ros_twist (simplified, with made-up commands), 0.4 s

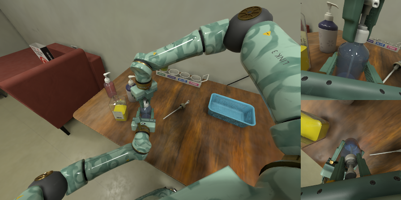R 507 -124 138, 0 0 -100, 30 -95 0, 29. L 513 -127 72, 90 -41 -12, -42 -91 -2, 61. Base. Head -20 48. Camera 167 -27 557, 63 -23 -74, -34 -94 0

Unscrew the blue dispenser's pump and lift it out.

right_twist: {linear: {x: 0.002, y: -0.001, z: 0.057}, angular: {x: 0.00, y: 0.01, z: 0.00}}
right_gripper: {position: 0.023}
left_twist: {linear: {x: 0.000, y: 0.000, z: 0.000}, angular: {x: 0.00, y: 0.01, z: 0.00}}
left_gripper: {position: 0.057}
cmd_vel: {linear: {x: 0.000, y: 0.000}, angular: {z: 0.000}}
head: {pan: 0.00, tilt: 0.00}
